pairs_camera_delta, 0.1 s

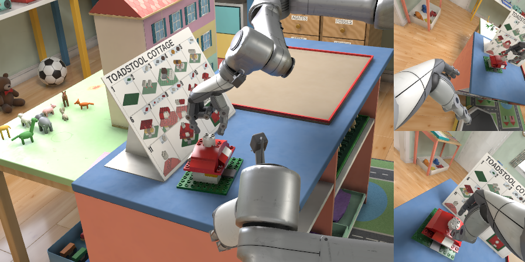R 28 -4 1230, 9 88 46, -94 -8 33, 26, tips 14 21 134, 16 80 135, 6 47 78, -11 43 70. L 105 144 854, 53 16 84, 81 -40 -43, 104, tips 9 10 133, 25 -112 135, 6 -113 135, -11 -113 131. Base. Camera 716, -7 -88 -48

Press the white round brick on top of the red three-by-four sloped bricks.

R: position x=-2 y=-13 z=-7 thumb thumb_x=+0 thumb_y=-1 thumb_z=+0 index index_x=+0 index_y=+0 index_z=+0 middle middle_x=+0 middle_y=+0 middle_z=+2 ring ring_x=+0 ring_y=+0 ring_z=+1 | L: position x=+0 y=+0 z=+0 | base forward=+0 left=+0 turn_left=+0.0
